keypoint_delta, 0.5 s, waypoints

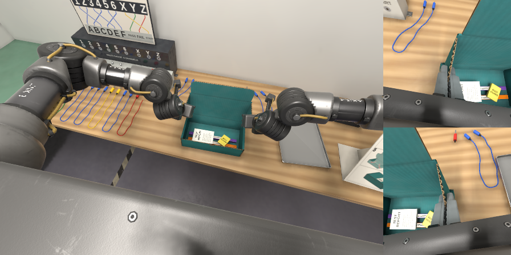R 244 572 399, 3 76 65, 100 0 -4, 2. L -25 571 457, 24 76 60, 93 0 -37, 2. Base. Camera 743, 0 85 53, 100 0 0

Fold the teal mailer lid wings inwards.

R570498517399500454431500501 L443499544573500418563500474 B500500500
